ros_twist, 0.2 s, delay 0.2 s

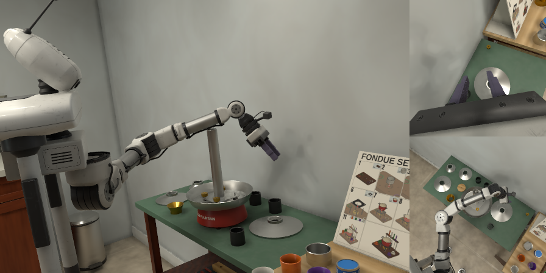R 891 172 269, 49 -32 -81, -55 -83 0, 41. Base. Camera 323 -1210 652, 21 96 -19, 96 -24 -11

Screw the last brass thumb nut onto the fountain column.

twist: {linear: {x: 0.078, y: -0.163, z: -0.172}, angular: {x: 0.06, y: 0.10, z: 0.19}}
gripper: {position: 0.041}
cmd_vel: {linear: {x: 0.000, y: 0.000}, angular: {z: 0.00}}
